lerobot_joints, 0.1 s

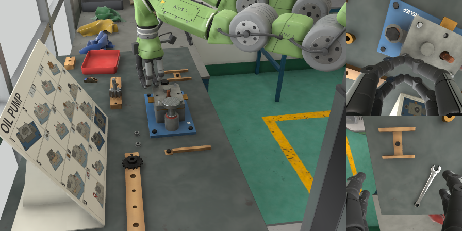R joints 33 -13 92 32 122 145 89, 445 -432 111, 0 0 -100, 100 1 0, 126, tips 18 -74 147, 18 74 146, -18 74 147, -18 -75 147. L joints -38 35 45 22 45 -127 14, 539 -157 92, 0 -1 -100, -36 93 -1, 0, tips 18 8 145, 18 -7 146, -18 -5 146, -18 6 146. Torso joints 821. Base. Camera 584 834 606, -10 -84 -54, -99 12 -2
{"right_j1.pos": 32.7, "right_j2.pos": -13.4, "right_j3.pos": 92.4, "right_j4.pos": 32.1, "right_j5.pos": 122.4, "right_j6.pos": 144.6, "right_j7.pos": 89.3, "right_grip.pos": 100, "right_thumb_x.pos": 18.4, "right_thumb_y.pos": -74.1, "right_thumb_z.pos": 146.8, "right_index_x.pos": 18.4, "right_index_y.pos": 73.9, "right_index_z.pos": 146.5, "right_middle_x.pos": -18.4, "right_middle_y.pos": 73.6, "right_middle_z.pos": 146.6, "right_ring_x.pos": -18.4, "right_ring_y.pos": -74.5, "right_ring_z.pos": 146.8, "left_j1.pos": -37.6, "left_j2.pos": 35.0, "left_j3.pos": 44.9, "left_j4.pos": 22.2, "left_j5.pos": 45.3, "left_j6.pos": -126.9, "left_j7.pos": 13.5, "left_grip.pos": 0, "left_thumb_x.pos": 18.1, "left_thumb_y.pos": 7.6, "left_thumb_z.pos": 145.2, "left_index_x.pos": 18.4, "left_index_y.pos": -6.7, "left_index_z.pos": 145.8, "left_middle_x.pos": -18.4, "left_middle_y.pos": -5.2, "left_middle_z.pos": 146.1, "left_ring_x.pos": -18.4, "left_ring_y.pos": 5.6, "left_ring_z.pos": 145.9, "t1.pos": 821.5, "forward.pos": 0.0, "left.pos": 0.0, "turn_left.pos": 0.0}

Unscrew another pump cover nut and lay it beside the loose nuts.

{"right_j1.pos": 32.7, "right_j2.pos": -13.7, "right_j3.pos": 91.9, "right_j4.pos": 32.7, "right_j5.pos": 122.9, "right_j6.pos": 144.0, "right_j7.pos": 89.7, "right_grip.pos": 100, "right_thumb_x.pos": 18.4, "right_thumb_y.pos": -74.3, "right_thumb_z.pos": 146.0, "right_index_x.pos": 18.4, "right_index_y.pos": 73.5, "right_index_z.pos": 146.7, "right_middle_x.pos": -18.4, "right_middle_y.pos": 74.5, "right_middle_z.pos": 146.9, "right_ring_x.pos": -18.4, "right_ring_y.pos": -74.4, "right_ring_z.pos": 146.9, "left_j1.pos": -37.4, "left_j2.pos": 31.4, "left_j3.pos": 49.8, "left_j4.pos": 20.4, "left_j5.pos": 45.0, "left_j6.pos": -126.5, "left_j7.pos": 42.5, "left_grip.pos": 0, "left_thumb_x.pos": 18.1, "left_thumb_y.pos": -2.9, "left_thumb_z.pos": 140.2, "left_index_x.pos": 18.4, "left_index_y.pos": 11.8, "left_index_z.pos": 136.4, "left_middle_x.pos": -18.4, "left_middle_y.pos": 14.3, "left_middle_z.pos": 135.6, "left_ring_x.pos": -18.4, "left_ring_y.pos": -13.9, "left_ring_z.pos": 135.9, "t1.pos": 825.4, "forward.pos": 0.0, "left.pos": 0.1, "turn_left.pos": 0.0}
